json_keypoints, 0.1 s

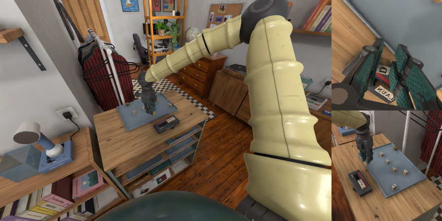R 722 -76 108, 5 -4 -100, 75 -66 7, 21. Camera 132 -22 613, 73 -20 -66, -26 -97 0
{"arm": {"points": [715.2, -71.2, 227.5, 706.3, -62.3, 106.4, 736.9, -89.1, 109.0]}}

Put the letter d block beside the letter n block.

{"arm": {"points": [688.3, -94.9, 226.6, 687.0, -94.4, 106.2, 705.8, -101.2, 107.6]}}
